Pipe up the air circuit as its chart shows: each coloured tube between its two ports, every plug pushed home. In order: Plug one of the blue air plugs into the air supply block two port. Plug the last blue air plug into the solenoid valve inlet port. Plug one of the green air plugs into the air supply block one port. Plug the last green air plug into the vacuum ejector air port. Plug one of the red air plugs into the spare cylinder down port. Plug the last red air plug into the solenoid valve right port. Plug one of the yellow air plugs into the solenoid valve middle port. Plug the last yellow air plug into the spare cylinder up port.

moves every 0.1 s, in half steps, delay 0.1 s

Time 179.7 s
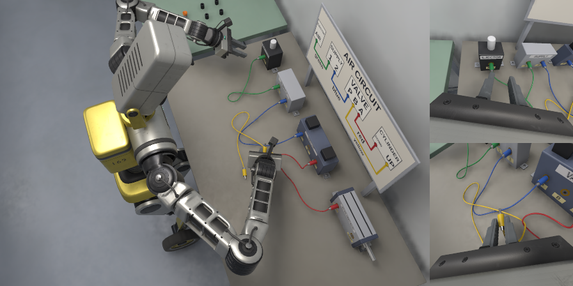C566 R534821382514575565598500480014e509755282 L517808483580560501502500400029e406774509

R531500501502538500500
R530498499500540500500
R530500497500540500500e512508514
R530500497502538500500
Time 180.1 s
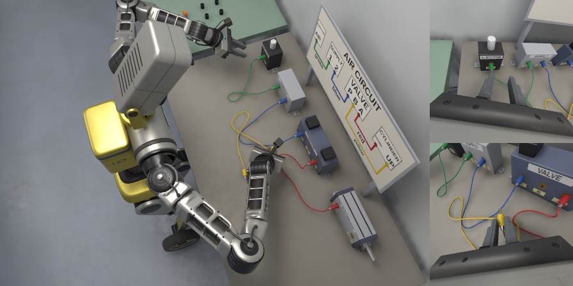C566 R541821382532575558588500452014e511757284 L517808483580560501502500400029e406774509

R532500499502538498500
R530500499502538498500
R530502499502538500500
R532506499500538500500
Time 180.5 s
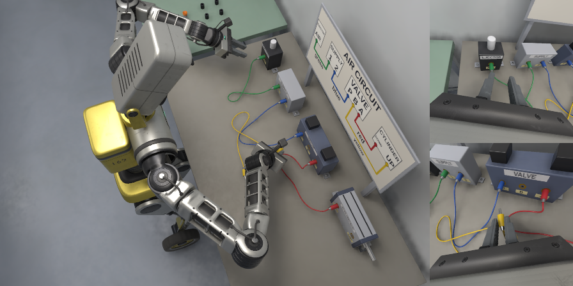C566 R547822382548574548571500430014e514760288 L517808483580560501502500400029e406774509

R535512501500538500500
R535516505502538498500e526514541
R533518505502536498500e527510546
R531518505500532498500e522514541
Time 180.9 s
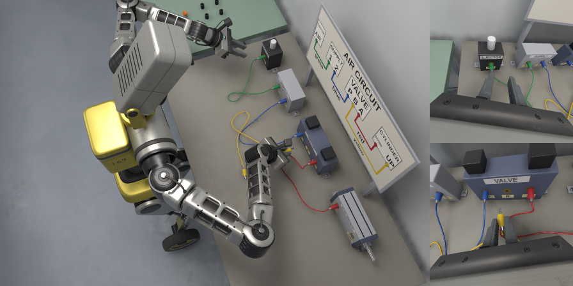C566 R555824383560573533548500412014e520763297 L517808483580560501502500400029e406774509

R533514507500524500500e517510534
R536510509500516500500
R531508507500508500500
R523502507
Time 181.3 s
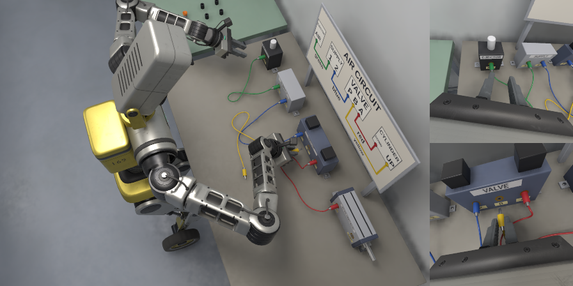C566 R562827384565573523533500406014e523765304 L517808483580560501502500400029e406774509

R511500504
hold
hold
hold
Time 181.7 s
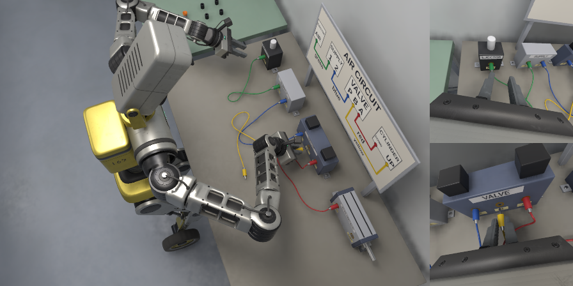C566 R565827385565573523533500406014e523765304 L517808483580560501502500400029e406774509

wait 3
R506500499500498500500
R512500498
R514500500500498500500
R513498504
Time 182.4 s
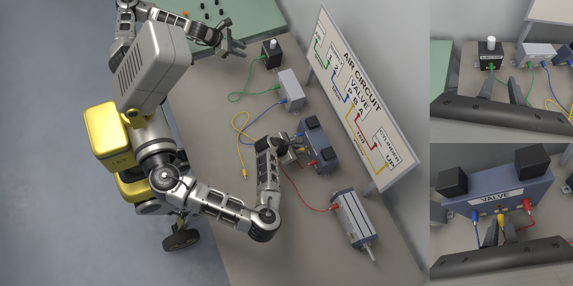C566 R567828385564573524534500406014e523765304 L517808483580560501502500400029e406774509

R513498504
R513500504
hold
hold
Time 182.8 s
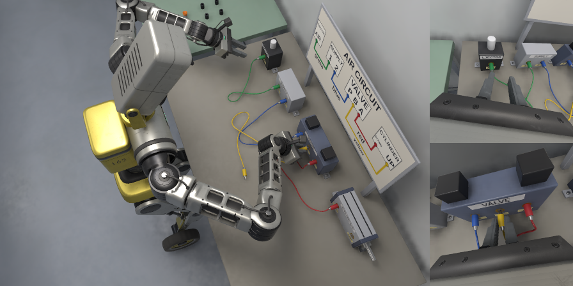C566 R568827386564573524535500406014e523765305 L517808483580560501502500400029e406774509

R504500499500500500500
hold
hold
R510500502
R515500506
